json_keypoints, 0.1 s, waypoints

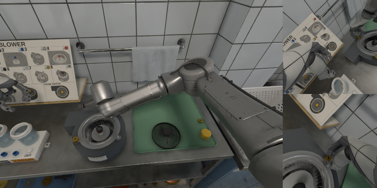R 615 163 115, -1 1 -100, 94 34 -1, 17, tips 16 33 134, 26 67 135, 7 66 135, -11 47 60. L 530 437 278, 0 0 -100, -94 34 0, 40, tips 14 -22 134, 25 -79 135, 7 -79 135, -11 -43 71. Base. Camera 138 -4 662, 72 -7 -69, -9 -100 0
{"right": {"points": [616.1, 161.8, 235.3, 597.3, 156.5, 115.4, 632.2, 169.0, 115.1], "thumb": [15.7, 33.2, 134.0], "index": [25.5, 67.4, 135.4], "middle": [6.6, 65.5, 135.4], "ring": [-10.7, 47.0, 60.2]}, "left": {"points": [529.9, 437.5, 397.9, 501.7, 447.6, 277.9, 558.2, 427.0, 278.0], "thumb": [14.0, -22.4, 133.7], "index": [25.2, -78.8, 135.0], "middle": [6.9, -78.8, 135.1], "ring": [-11.0, -43.1, 71.4]}, "base": [0.0, 0.0, 0.000]}

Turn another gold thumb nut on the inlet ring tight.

{"right": {"points": [614.4, 162.5, 235.5, 602.9, 164.0, 115.5, 625.5, 161.0, 115.5], "thumb": [16.7, 49.2, 129.0], "index": [23.9, 59.3, 132.6], "middle": [6.7, 56.6, 131.6], "ring": [-10.7, 47.1, 60.2]}, "left": {"points": [529.9, 437.8, 397.9, 501.7, 448.3, 277.8, 558.5, 427.2, 278.0], "thumb": [13.6, -21.4, 134.0], "middle": [6.9, -78.7, 135.1], "ring": [-11.0, -42.9, 70.0]}, "base": [0.6, -0.6, 0.000]}
